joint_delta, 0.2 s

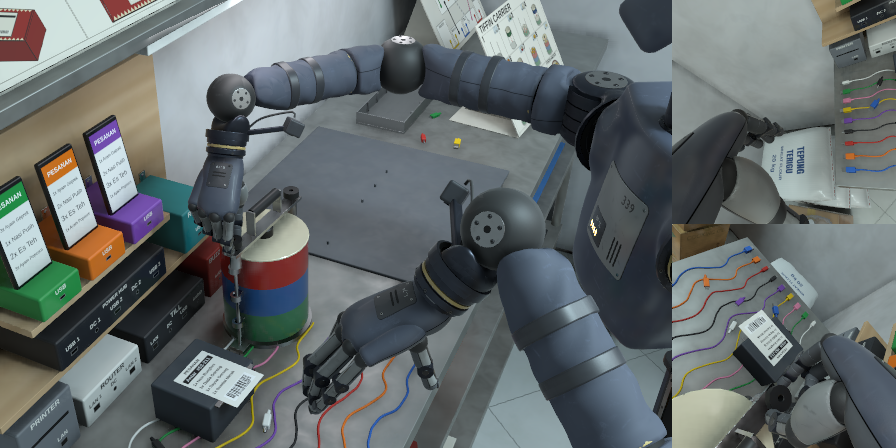R joints 90 37 -88 66 110 -72 -47, 633 -196 228, -4 -15 -99, 28 95 -15, 12, tips 15 27 124, 16 66 126, 7 43 66, -10 40 59, -21 40 53. L joints 75 61 -41 123 71 -103 50, 476 270 374, 0 0 -100, -100 0 0, 96, tips 15 12 123, 21 -106 124, 4 -106 125, -13 -107 122, -28 -104 102. Torso joints 784. Base. Camera 575 861 973, -8 -82 -56, -100 9 2

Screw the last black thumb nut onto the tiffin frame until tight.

R526555453635371619814488t502510498i501489497m500501498r500501498l500501498 L498501500501499502500500 T501 B500500500
